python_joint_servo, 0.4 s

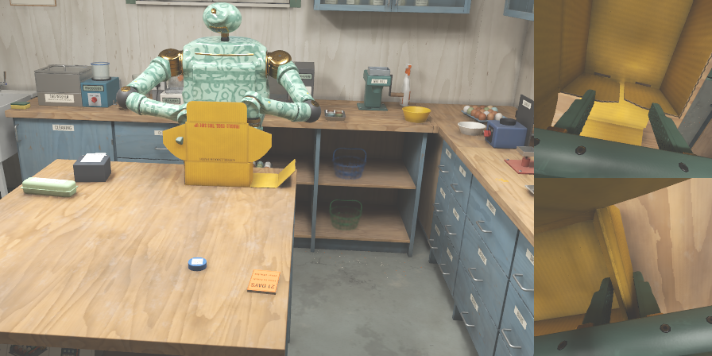R joints 72 31 -87 100 101 -99 103, 435 -108 51, 0 4 -100, -4 -100 -4, 28. L joints 60 29 -61 103 111 -134 20, 447 132 106, 1 0 -100, -100 3 -1, 71. Torso joints 383. Base. Camera 2470 197 764, -94 0 -35, -1 100 2
right.servo_j([1.265, 0.539, -1.526, 1.752, 1.759, -1.727, 1.790])
right.gripper.move(0.028)
left.servo_j([1.045, 0.498, -1.060, 1.795, 1.935, -2.334, 0.347])
left.gripper.move(0.071)
torso.move(0.383)
base.move(0.000, 0.000, 0.000)

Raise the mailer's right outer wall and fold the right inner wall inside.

right.servo_j([1.229, 0.538, -1.550, 1.720, 1.703, -1.714, 1.769])
right.gripper.move(0.015)
left.servo_j([1.028, 0.498, -1.057, 1.797, 1.912, -2.327, 0.340])
left.gripper.move(0.072)
